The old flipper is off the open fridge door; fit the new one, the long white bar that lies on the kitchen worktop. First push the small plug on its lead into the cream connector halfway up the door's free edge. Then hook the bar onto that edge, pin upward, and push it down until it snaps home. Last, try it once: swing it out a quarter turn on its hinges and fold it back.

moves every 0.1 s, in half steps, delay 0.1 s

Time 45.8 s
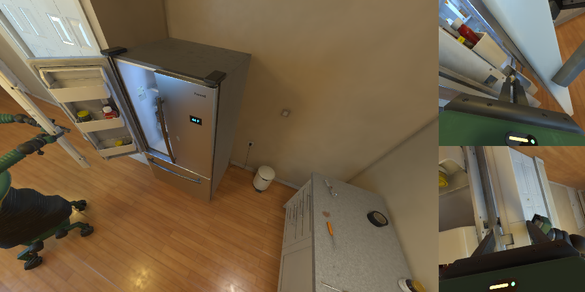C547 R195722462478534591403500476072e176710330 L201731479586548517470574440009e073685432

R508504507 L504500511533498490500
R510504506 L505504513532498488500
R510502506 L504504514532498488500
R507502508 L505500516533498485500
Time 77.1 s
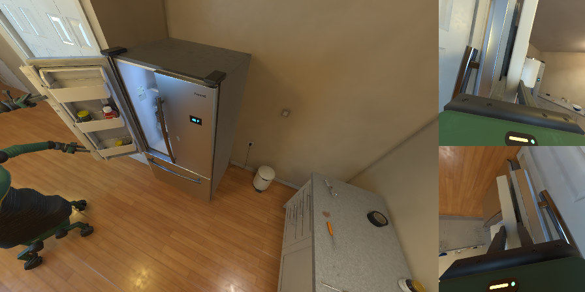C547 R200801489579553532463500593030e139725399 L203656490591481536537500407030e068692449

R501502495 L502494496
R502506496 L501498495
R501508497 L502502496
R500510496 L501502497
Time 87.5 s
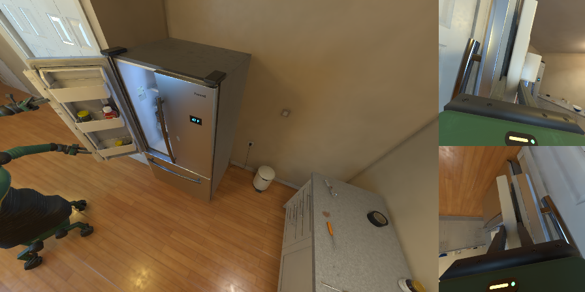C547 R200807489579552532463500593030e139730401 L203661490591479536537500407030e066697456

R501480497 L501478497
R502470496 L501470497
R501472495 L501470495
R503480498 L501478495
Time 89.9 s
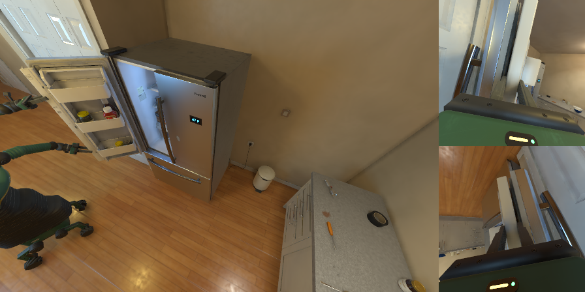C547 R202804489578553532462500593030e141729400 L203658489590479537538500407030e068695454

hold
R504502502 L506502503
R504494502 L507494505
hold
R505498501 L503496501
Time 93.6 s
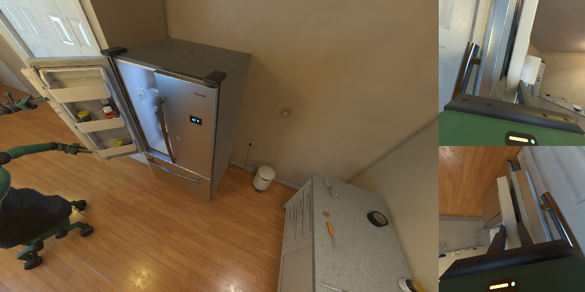C547 R202805489578554532463500593030e141729400 L203659489591480537537500407030e067694453

R503506498 L502504496
R503510498 L502510496
R502514496 L503514498
R501514497 L503514498
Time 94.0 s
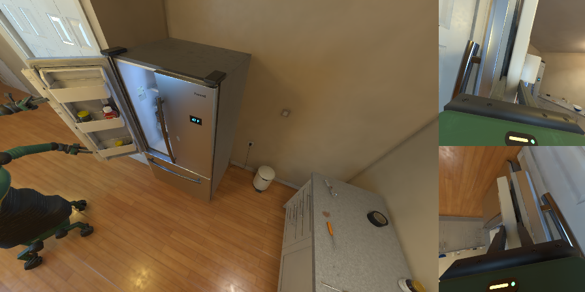C547 R202807489578554532462500593030e141730400 L203660489591480537537500407030e067695454

R503510498
L501506497
hold
hold
R503512498 L501510497
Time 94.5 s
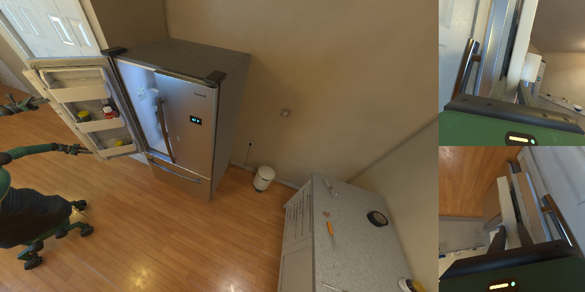C547 R202807489578554532462500593030e141730401 L203661489591480537538500407030e067696455

R503516498 L502516499
R502522499 L503520498
R502524499 L503524498
R502526499
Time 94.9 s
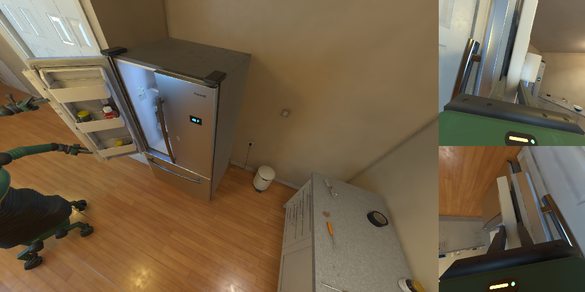C547 R202807489578553532462500593030e141731401 L203661489591479537538500407030e068696456

R502524499
R499518498 L501516497
R499512498 L501510497
R499506498 L498506497
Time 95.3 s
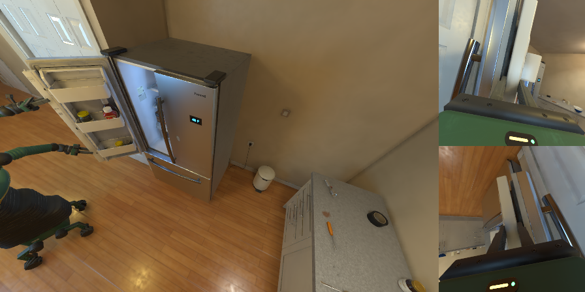C547 R203807489579552532462500593030e141731401 L203661489590478537538500407030e068697457

R499502498 L497502495
L497500495
hold
hold
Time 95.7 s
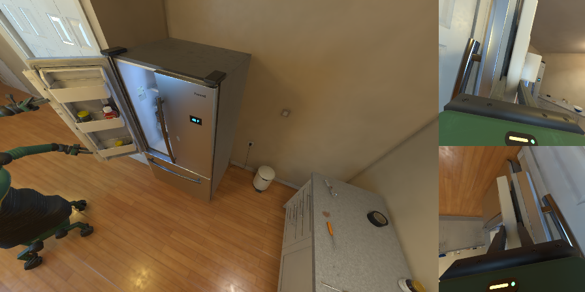C547 R203807489579553532462500593030e141730401 L203661489591479537538500407030e067697456

L497500495499500503525
hold
hold
hold
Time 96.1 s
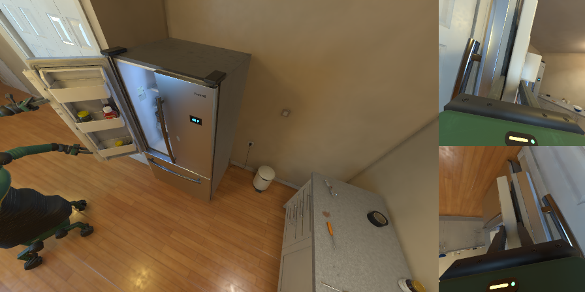C547 R202807489579553532463500593030e141730401 L203661489591480537538500407052e066696455

hold
hold
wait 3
L502500496
hold
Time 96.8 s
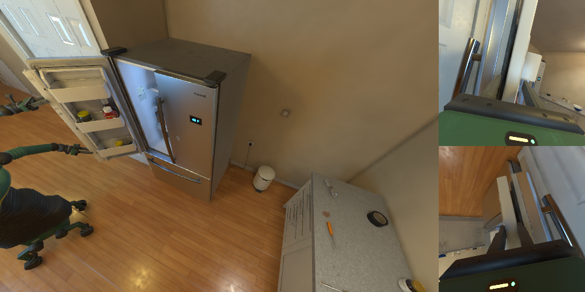C547 R202807489579553532462500593030e141730401 L203661489591480537538500407054e066696455

hold
L501498497
hold
R499500498
R498492497
R498486497
R498484497
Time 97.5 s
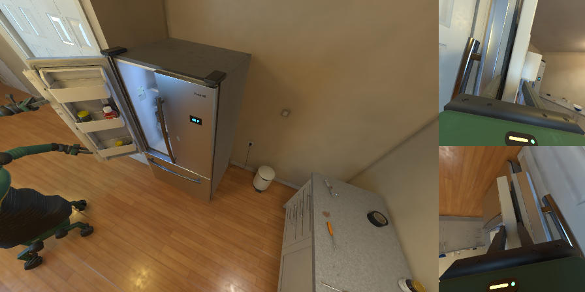C547 R202807489579553532462500593030e141729400 L204662489591480537538500407054e066696455

hold
hold
R501494497502500499510 L468502481
R498498497 L442508471
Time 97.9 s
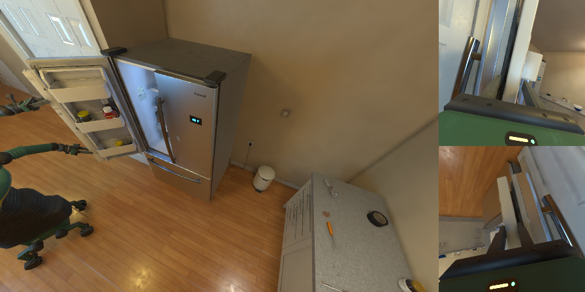C547 R202807489578554532462500593031e141729400 L203662489591480537538500407054e064695455

R489506493 L428508468
R486502492 L429512469
R486500492 L435514471
R488500491 L442512471
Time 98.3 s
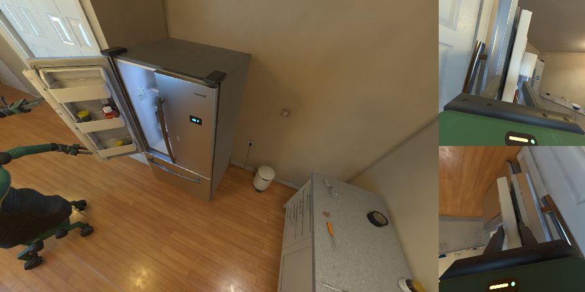C547 R201807488579553532463500593040e140729400 L188665483591480537538500407054e048694456

L463504480
R497498495
L501498495
hold
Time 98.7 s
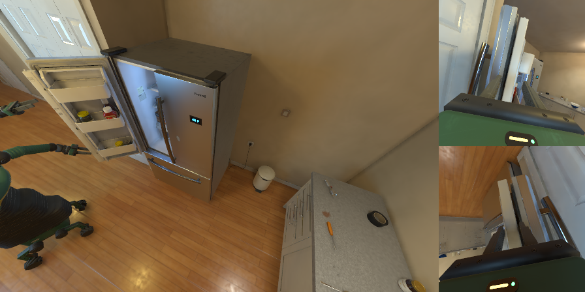C547 R199807488578553532462500593040e140728400 L182666480591480537538500407054e043694456

hold
hold
L495496496
L495496496
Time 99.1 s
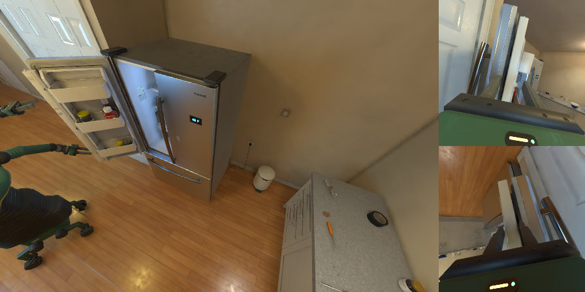C547 R199807488578553532463500593040e140728400 L182666480591480537538500407054e043694456

R501498497
hold
L500496496
hold
R500496496500500500460
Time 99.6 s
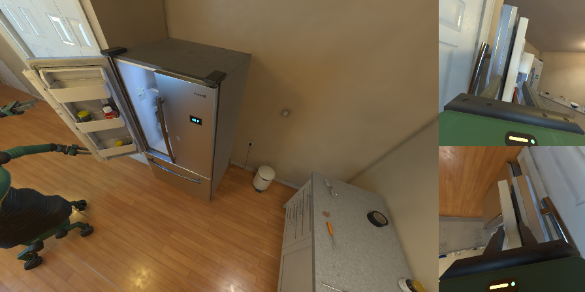C547 R199808488578553532463500593040e140728400 L181666480591480537538500407054e043694456

hold
hold
hold
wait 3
R499498498e515510498
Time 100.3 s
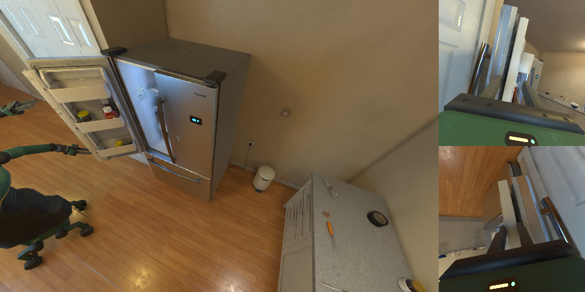C547 R199808488578553532462500593029e140728400 L181666480591480537538500407054e043694456

Re529516495
Re533520493
R500496496500496500500e532512488
R504496491500482500500e534484476
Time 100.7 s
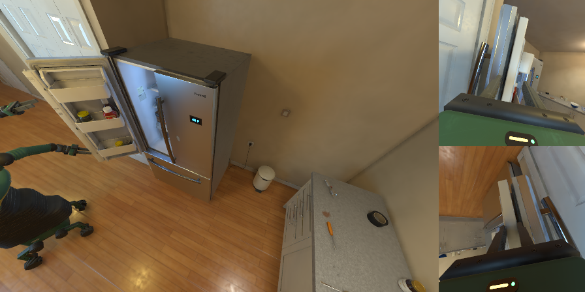C547 R199808488579553532462500593029e145730399 L182666480591480537538500407054e043694456

R506496487500468500500e538460462
R508496486498462501500
R510496485498462501500
R511496487498462501500
